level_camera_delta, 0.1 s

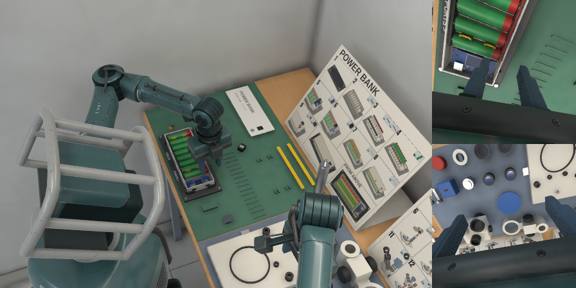R 153 855 415, 0 100 0, -36 0 93, 110. L -26 1075 849, 0 100 0, 88 0 48, 40. Base. Camera 1125, -1 76 65, 100 1 0

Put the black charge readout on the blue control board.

R500500500 L533498536500482500500 B500500500
